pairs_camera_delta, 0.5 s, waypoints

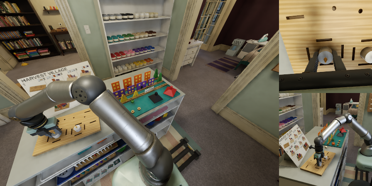R -501 243 555, 0 72 69, 91 -29 30, 34. Base. Head -29 44. Camera 600, 0 -72 -69

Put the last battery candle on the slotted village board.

position x=+0 y=+4 z=+3 grip=+14
